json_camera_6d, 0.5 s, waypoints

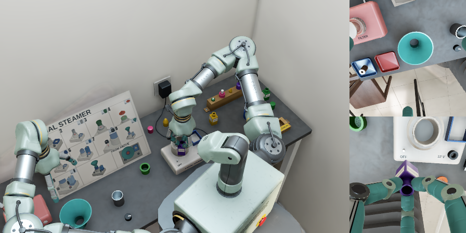R 28 96 1448, 1 64 77, 100 -7 5, 14, tips 0 -16 146, 12 7 146, -13 7 146. L -400 202 1262, 2 64 77, 70 -56 45, 142, tips 0 82 147, 71 -41 147, -71 -41 147. Base. Camera 1378, -2 -64 -77
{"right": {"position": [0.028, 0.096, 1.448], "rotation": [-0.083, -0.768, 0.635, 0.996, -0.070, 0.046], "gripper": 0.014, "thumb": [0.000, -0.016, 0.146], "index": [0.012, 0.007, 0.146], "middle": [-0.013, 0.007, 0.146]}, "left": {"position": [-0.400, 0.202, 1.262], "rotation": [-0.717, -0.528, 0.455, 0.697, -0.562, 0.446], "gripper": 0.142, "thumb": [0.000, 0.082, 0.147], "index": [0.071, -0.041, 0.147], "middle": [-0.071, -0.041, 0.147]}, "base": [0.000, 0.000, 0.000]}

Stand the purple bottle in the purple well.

{"right": {"position": [0.203, -0.005, 1.523], "rotation": [-0.415, -0.702, 0.579, 0.910, -0.329, 0.254], "gripper": 0.001, "thumb": [0.000, -0.005, 0.140], "index": [-0.004, -0.002, 0.137], "middle": [0.004, -0.001, 0.136]}, "left": {"position": [-0.399, 0.201, 1.262], "rotation": [-0.717, -0.528, 0.455, 0.697, -0.561, 0.447], "gripper": 0.142, "thumb": [0.000, 0.082, 0.147], "index": [0.071, -0.041, 0.147], "middle": [-0.071, -0.041, 0.147]}, "base": [0.000, 0.000, 0.000]}
